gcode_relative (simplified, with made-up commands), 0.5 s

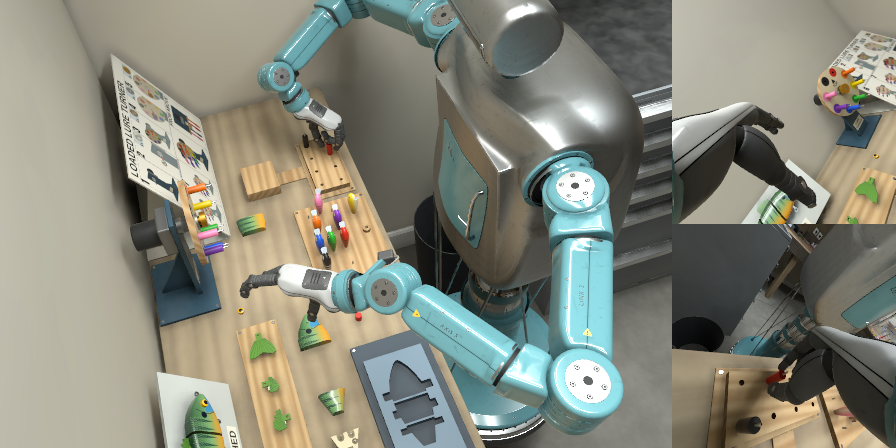R 312 -350 49, 0 0 -100, -79 62 0, 12, tips 15 28 124, 15 66 125, 6 44 74. L 535 186 264, 45 -25 -86, -74 43 -51, 96, tips 15 12 123, 21 -106 124, 4 -106 125. Base. Camera 550 783 1182, -13 -61 -78, -95 29 -8

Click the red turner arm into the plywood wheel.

T1 G91 G1 X0.0 Y0.0 Z0.0 A0.0 B0.0 C0.0 S0.0
T1 M100 (thumb) 0.2 4.8 0.1
T1 M100 (index) 0.1 -5.7 0.2
